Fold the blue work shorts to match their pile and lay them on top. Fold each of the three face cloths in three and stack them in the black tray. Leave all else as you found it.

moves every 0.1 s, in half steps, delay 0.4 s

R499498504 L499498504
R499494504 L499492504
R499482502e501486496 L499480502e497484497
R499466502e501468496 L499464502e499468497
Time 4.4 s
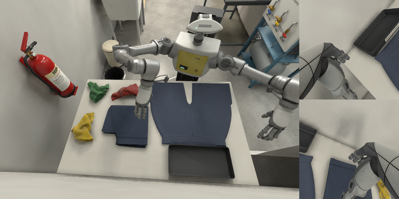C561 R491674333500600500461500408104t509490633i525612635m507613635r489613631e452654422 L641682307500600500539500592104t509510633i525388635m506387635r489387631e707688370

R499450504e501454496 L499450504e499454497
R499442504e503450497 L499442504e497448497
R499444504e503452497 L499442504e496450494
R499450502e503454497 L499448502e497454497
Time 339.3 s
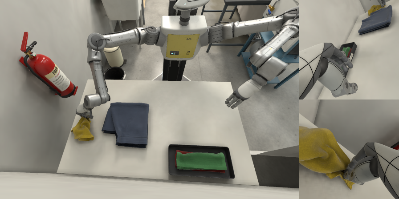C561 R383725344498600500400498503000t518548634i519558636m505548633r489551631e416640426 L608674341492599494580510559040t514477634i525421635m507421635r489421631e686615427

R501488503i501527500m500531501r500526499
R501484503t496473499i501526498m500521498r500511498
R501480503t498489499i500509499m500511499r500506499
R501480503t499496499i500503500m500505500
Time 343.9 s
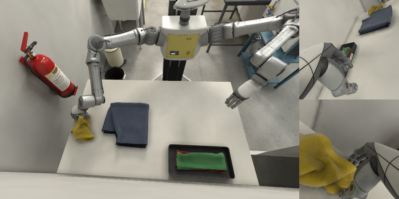C561 R376725342498600500400498501061t512512634i525589636m506589635r489590631e416642425 L608674341492599494580510559040t514477634i525421635m507421635r489421631e686615427

Rt501504501i500495500m500495500r500495500
Ri500495500m500495500r500495500
R501500503t501504500i500495500m500495500r500495500
Rt501505500i500495500m500495500r500495500
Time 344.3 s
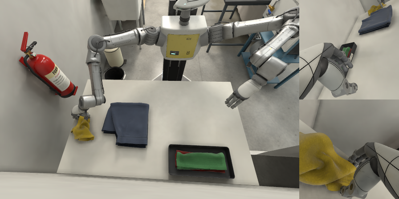C561 R376726342498600500400498501051t513516634i525583636m506583635r489584631e416642425 L608674341492599494580510559040t514477634i525421635m507421635r489421631e686615427

Rt501505500i500495500m500495500r500495500
Rt501505500i500494500m500495500r500495500
Rt501505500i500494500m500495500r500495500
Rt501505500i500494500m500495500r500495500
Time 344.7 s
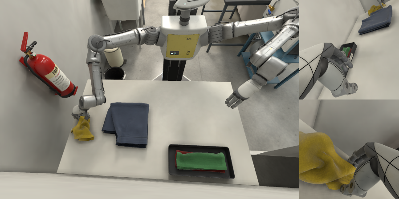C561 R377725342498600500400498501041t513520634i525577636m506577635r489577631e416642425 L608674341492599494580510559040t514477634i525421635m507421635r489421631e686615427

Rt501505500i500494500m500495500r500495500
Rt501505500i500494500m500495500r500495500
Rt501505500i500494500m500495500r500495500
R499500502t501505500i500494500m500495500r500495500
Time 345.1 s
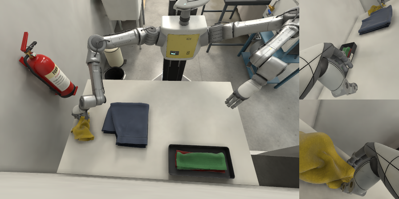C561 R377725342498600500400498501031t514524634i525570636m506571635r489571631e416642425 L608674341492599494580510559040t514477634i525421635m507421635r489421631e686615427

Rt501505500i500494500m500495500r500494500
Rt501505500i500493499m500495500r500494500
Rt501506500i500493499m500495500r500494500
Rt501506500i500493499m500495500r500494500
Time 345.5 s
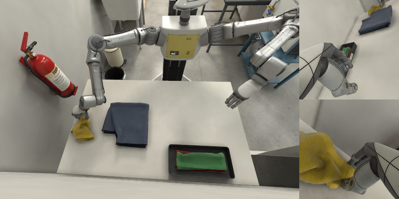C561 R377725342498600500400498501019t515529634i525563636m506565635r489565632e416642425 L608674341492599494580510559040t514477634i525421635m507421635r489421631e686615427

Rt501507500m500494500r500494500
Rt501503499m500494499
Rt501506499m500498499
Rt502518495i497491497m500495497
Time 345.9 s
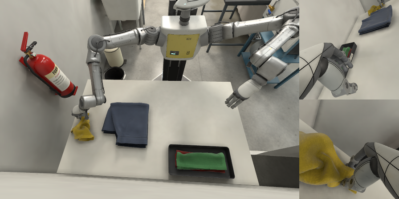C561 R377725342498600500400498501009t516533635i525556636m506559636r489558632e416642425 L608674341492599494580510559040t514477634i525421635m507421635r489421631e686615427

Rt504530490i495485494m499492496
Rt505537485i494481491m499490495
Rt504535485m499490494
Rt504535485i493483492m500489494
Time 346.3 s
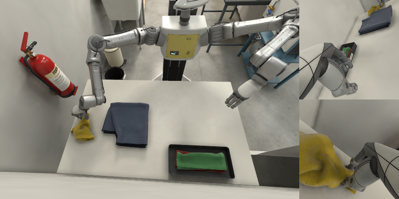C561 R377725342498600500400498501004t516534635i525553635m507555636r489552632e416642425 L608674341492599494580510559040t514477634i525421635m507421635r489421631e686615427

Rt504535485
Rt504535485i494482491
Rt504535485i494481491
R501494503t504535485
R503482503t504535485
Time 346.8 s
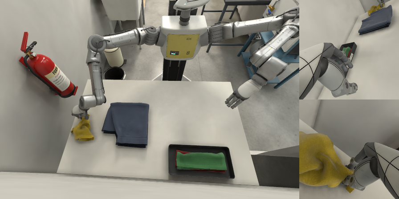C561 R377725342498600500400498501001t516536635i526553635m508555636r489552632e416642425 L608674341492599494580510559040t514477634i525421635m507421635r489421631e686615427

R508468501500498500500t504535485
R515456500t504535485e505478504
R518448502500496500500t504535485
R518446502499496502500t504535485
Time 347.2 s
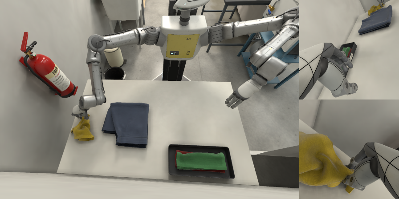C561 R377724342498600500400498501001t516537635i526553635m509555636r489552632e416641426 L608674341492599494580510559040t514477634i525421635m507421635r489421631e686615427

R518444502500494500500t504535485
R520446502500494500500t504535485
R522446503500492500500t504535485
R524446504500492500500t504535485
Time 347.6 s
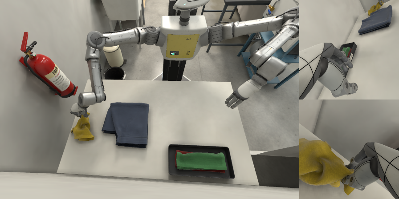C561 R380716342498600500400498499001t516537635i526553635m509555636r489552632e416637427 L608674341492599494580510559040t514477634i525421635m507421635r489421631e686615427

R522444505502490501500t504535485
R520446504501490503500t504535485e503480511
R517446505499490502500t504535485e503478511
R517446505500490500500t504535485
